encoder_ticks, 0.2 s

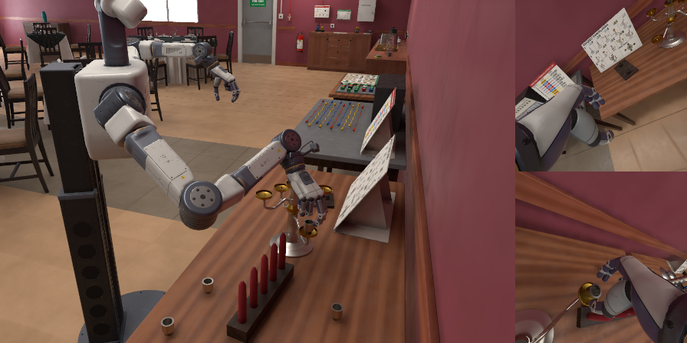R joints 43 42 -40 99 19 -111 89, 575 -358 198, 0 0 -100, 42 -91 0, 47, tips 15 16 124, 24 78 125, 7 78 125, -10 40 66, -22 39 59. L joints 39 104 -32 120 106 -54 -4, 429 400 373, 0 0 -100, -91 42 0, 55, tips 15 -12 125, 24 -82 125, 6 -82 126, -10 -40 66, -21 -39 59. Torso joints 720. Base. Camera 223 -1291 769, 19 90 -40, 98 -20 2
2537,2520,1595,3172,2259,787,3060,47,15,16,124,24,78,125,7,78,125,-10,40,66,-22,39,59,2493,3235,1679,3412,3253,1433,1998,55,15,-12,125,24,-82,125,6,-82,126,-10,-40,66,-21,-39,59,720,0,0,2048

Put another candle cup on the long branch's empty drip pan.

2547,2527,1602,3187,2269,771,3049,47,14,15,124,24,78,125,7,78,125,-10,40,66,-21,39,59,2493,3235,1678,3412,3253,1434,1998,55,15,-12,125,24,-82,125,6,-82,126,-10,-40,66,-22,-39,59,720,0,0,2048
